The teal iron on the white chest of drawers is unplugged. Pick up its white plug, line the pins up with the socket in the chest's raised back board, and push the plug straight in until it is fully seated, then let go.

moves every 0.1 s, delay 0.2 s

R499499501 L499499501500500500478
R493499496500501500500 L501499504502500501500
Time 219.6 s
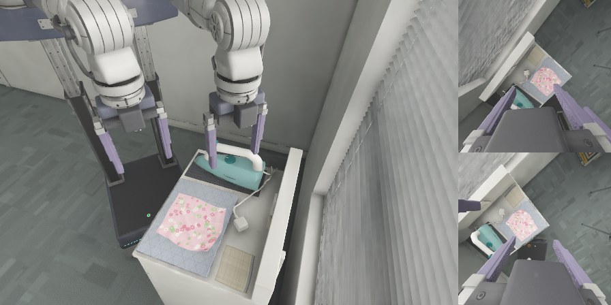C545 R461593334500600500410500456080e445530353 L504593337500600500410500456080e493530360

R484499488500503500500 L503498509504500502500
R472499478500506500500 L507498515507500503500
R463499472500508500500 L508497519509499504500
R456499469500509500500 L510496522511499505500
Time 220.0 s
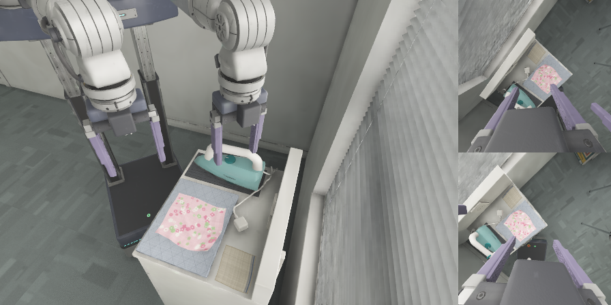C545 R456593329500600500409500459080e440530349 L506593340497600505410500456058e496530359

R455499470500509500500 L510494523512499505500
R455499472500508500500 L509493522511500505500
R458499476499508500500 L508493520510500505500
R466499482499506500500 L506493517508500505500
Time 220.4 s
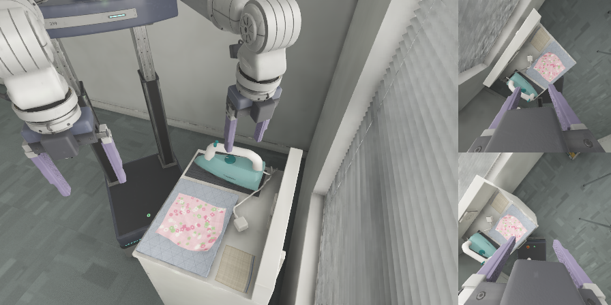C545 R438593317500600501404500471080e425530338 L510591349490597520411501455058e503530358

R472499486500505500500 L505494514507499504500
R480499490500503500500 L503495510505499502500
R487499494500502501500 L502496506503500501500
R493498498 L501497504
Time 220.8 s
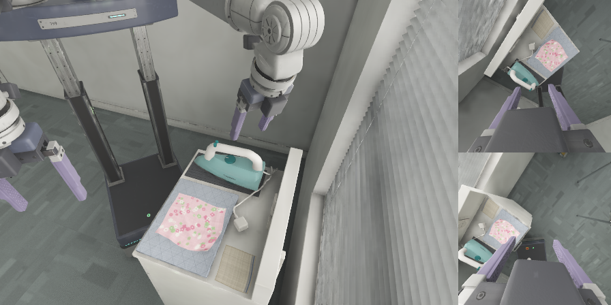C545 R426593310500600500402501478080e415530332 L512589354485594530411500454058e509530358

R497498500500501500500
hold
hold
hold
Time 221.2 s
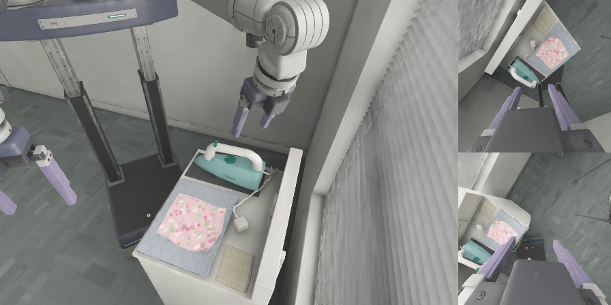C545 R425593309500600500402500479080e413530332 L512589355484594531411500454058e509530358

hold
hold
L499498501
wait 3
R499500501 L499500501
R499503501 L499502501
R499506501e500508500 L499506501e501508500
R500510500e501512500 L500510501e501512500
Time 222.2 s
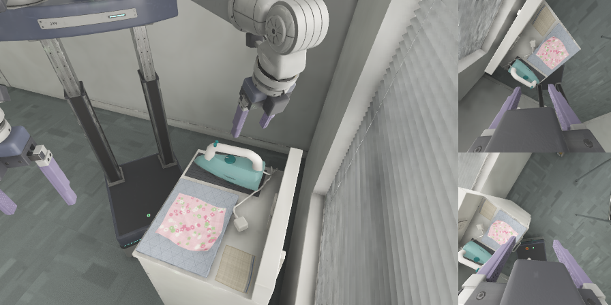C545 R425593309500600500402500479080e413531332 L512589355484594531411500454058e509531358

R500514500e501515500 L500514501e501515500
R500518501e501519501 L500518501e501519500
R499522501e500522501 L499521501e500522500
R499525501e500523501 L499524501e500523501
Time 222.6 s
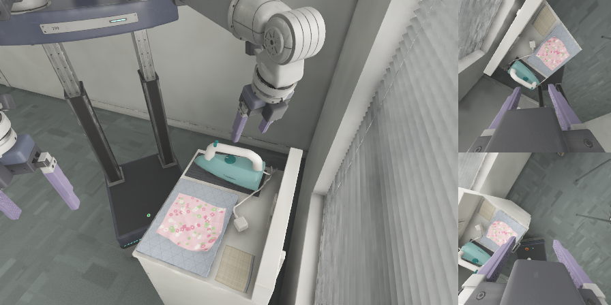C545 R425598309500600500402500479080e414536331 L512594355484594531411500454058e509536358

R499528501e500524501 L499528501e499524503
R500528501e500523501 L500528501e499523503
R500528501e500523501 L500527501e500523501
R500529501e500524500 L500527501e500524500
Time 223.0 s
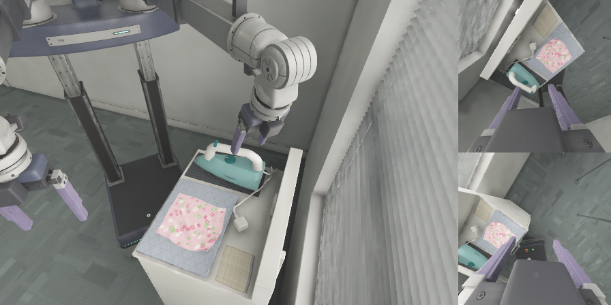C545 R425608309500600500402500479080e413546332 L512604355485594530411500454058e509546358

R499530501e500524501 L499528501e500524501
R499529501e500524501 L499528501e500524501
R499529500e500524500 L499527501e500524500
R499529500e500524500 L499527501502500501500e501524499
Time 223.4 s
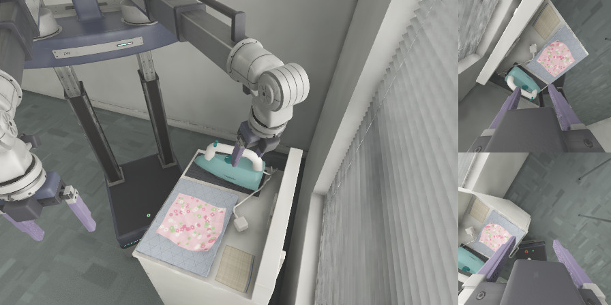C545 R425618309500600500402500479080e414556332 L512614355485594529411500454058e509556359

R499529501e500523501 L500527501e501523500
R500529501e500524501 L500527500e500524500
R500529501e501524501 L500528500e500524500
R500529501e501524501 L499528501e499524501
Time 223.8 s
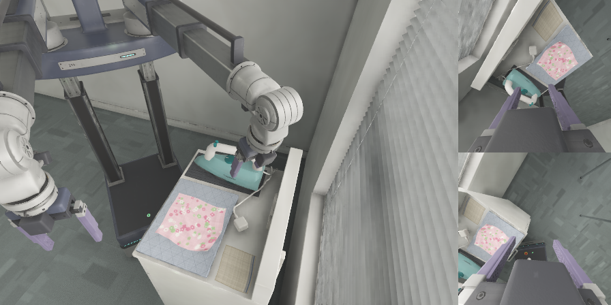C545 R425628309500600500402500479080e413566332 L512624355485594530411500454058e509566358

R499530501e500524501 L499528501e499524502
R499530501e500524501 L499529501e500524501
R499528500e500524500 L500527501e500524500
R500528500e500523500 L500527501e500523500
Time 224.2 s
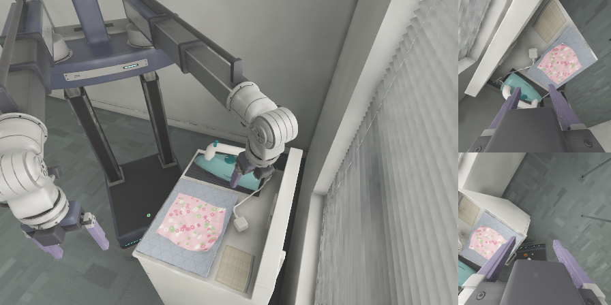C545 R425638309500600500402500479080e413576332 L512634355485594529411500454058e509576358

R500529501e501524501 L500527501e500524500
R500529501e500524501 L499527500e500524500
R499530501e500524501 L499529501e499524501
R499529500e500524500 L499528501e500524501
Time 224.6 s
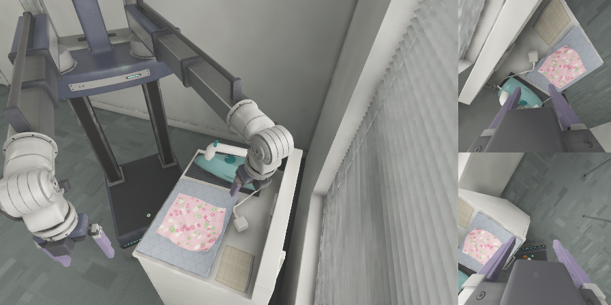C545 R425648309500600500402500479080e414586332 L512644355485594530411500454058e509586358

R499530501e500524501 L500528501e500524501
R500528501e500523501 L500527500e501523500
R500528501e501524501 L500527500e500524500
R500529500e501524500 L499528501e500524501
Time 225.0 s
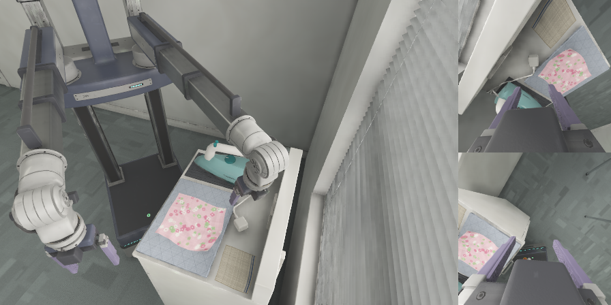C545 R425659309500600500402500479080e413596332 L512656355485594530411500454058e509596358

R499529500e500524501 L499528501e500524501
R499529501e500523501 L499528501e500523501
R499528501e500523501 L500527500e500523500
R500528501e500524501 L500526500e501524500
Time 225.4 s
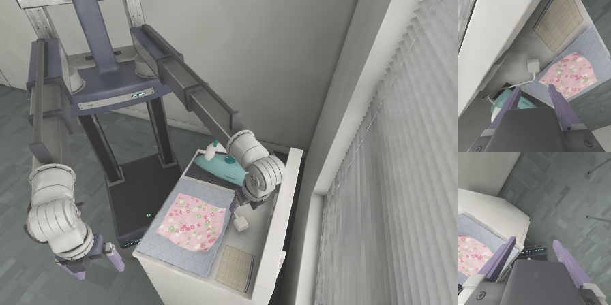C545 R425668309500600500402500479080e413606332 L512664355485594530411500454058e509606358

R500526500e501524501 L500524501e501524498
R500522501e501523501 L499520501e502523498
R499516501e500518501 L499515501e501518499
R499510501e500511501 L500509500e501511499
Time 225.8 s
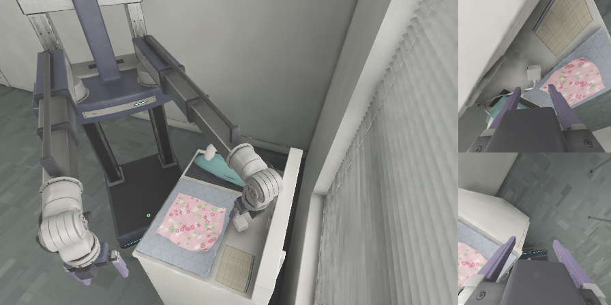C545 R425679309500600500402500479080e414616332 L512675355484594531411500454058e509616358

R499504500e500506500 L500504501e500506500
hold
hold
R500498501
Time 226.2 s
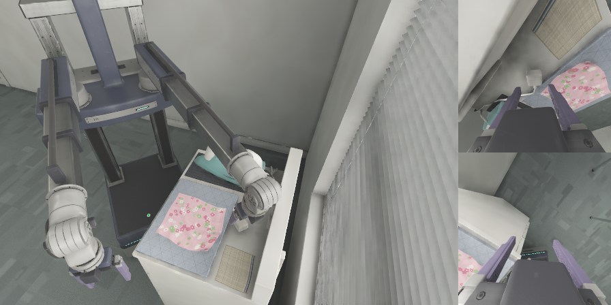C545 R425682309500600500402500479080e413619331 L512678355484594531411500454058e509619358

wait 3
R500502501e500504501 L499502500e500504500
R500510501e500511501 L499510500e500511500
R500518500e500519501 L499518500e500519500
R499521500e500522500 L500521501e500522500
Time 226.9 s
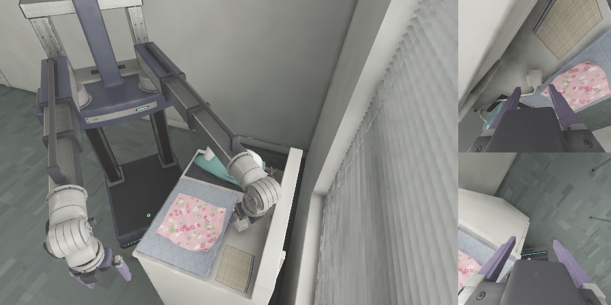C545 R425683309500600500402500479080e414621332 L512679355484594531411500454058e509621357

R499518500e500519501 L500518501e500519500
R499510501e500512501 L500510501e501512500
hold
hold
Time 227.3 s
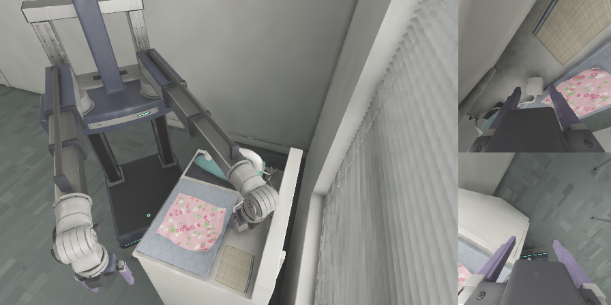C545 R425691309500600500402500479080e413628332 L512687355484594531411500454058e509628358

L499498501500500500460
L500499500500500500460
L500499500500500500460
L500499500500500500460
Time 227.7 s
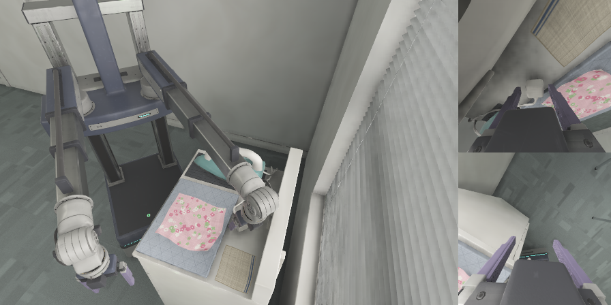C545 R425691309500600500402500479080e413628332 L512687355484594531411500454058e509628358

L499499501500500500460
L499499501500500500462
hold
hold
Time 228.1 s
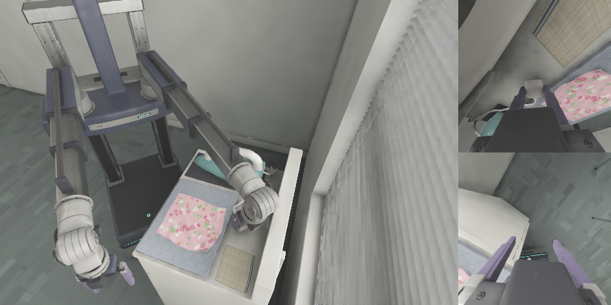C545 R425691309500600500402500479080e413628332 L512687355484594531411500454035e509628358

R500498500 L500498501
R500493500e501494501 L500493501e500494500
R500486501e501487501 L500486501e500487500
R499482501e500483501 L499482501e500483500
R499485501e500487501 L499485500e500487500
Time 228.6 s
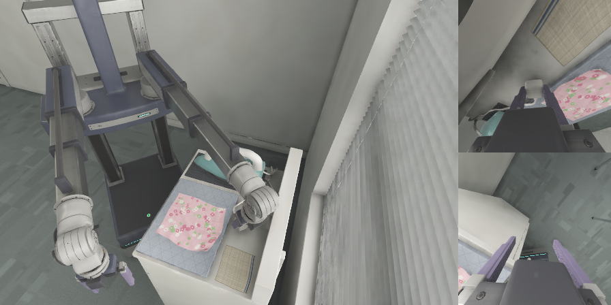C545 R425689309500600500402500479080e414626331 L512685355484594531411500454035e509626358

hold
hold
hold
hold
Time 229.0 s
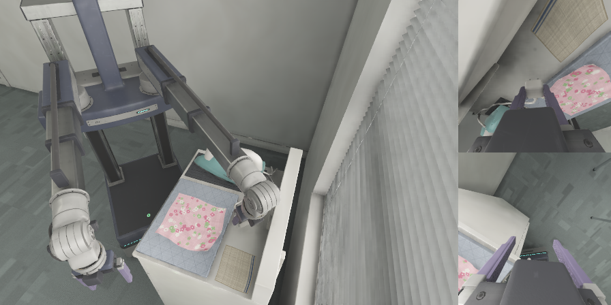C545 R425686309500600500402500479080e413623332 L512682355484594531411500455035e509623357

L499501502497498497500
L499504502494496493500
L498506504490494489500
L499506504488492487500
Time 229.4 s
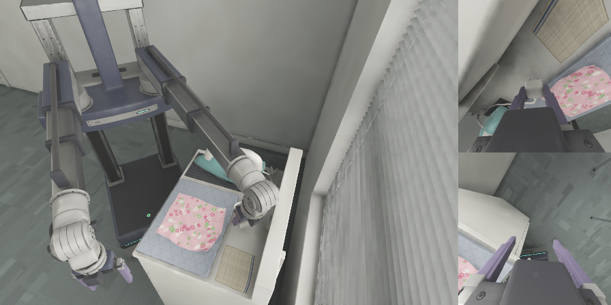C545 R425686309500600500402500479080e413623332 L512683355487595527412502452035e507623360

L501505505487492486500
L503502504487492486500
L504500505487492485500
L505497506487492485500
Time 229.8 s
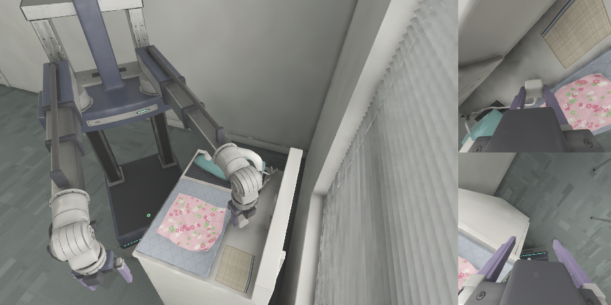C545 R425686309500600500402500479080e413623332 L512685357504599510419509442035e498623372

L506494506487492485500
L508492506488492486500
L509489506488492486500
L509486506487492485500
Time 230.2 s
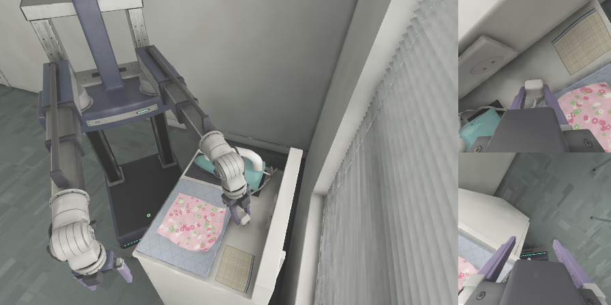C545 R425686309500600500402500479080e413623332 L515684358523597494429513431035e488623384

L509483505487493485500
L509481504487493485500
L509479504487492486500
L508477504487492486500
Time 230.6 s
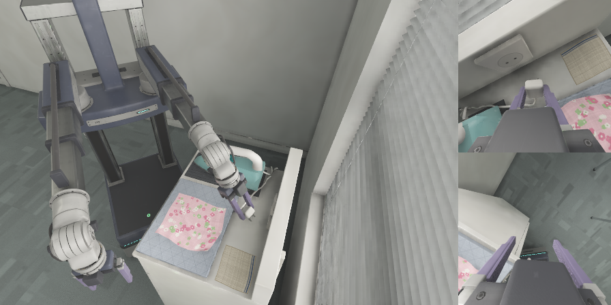C545 R425686309500600500402500479080e413623332 L519678360544588481439514422035e479623394

L508475503488492486500
L507473502488492485500
L506471501487492485500
L506470502487492486500
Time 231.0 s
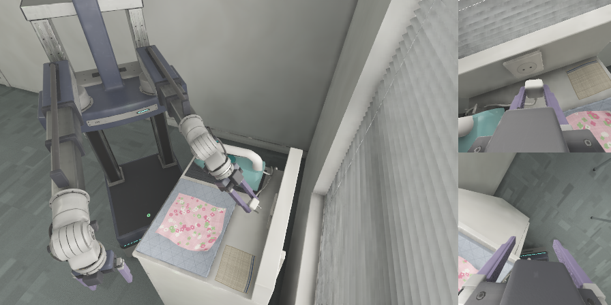C545 R425686309500600500402500479080e413623332 L522669361563573474451510413035e472623401

L505468501487492486500
L503467500488492486500
L501472500490494488500
L500478499492496491500
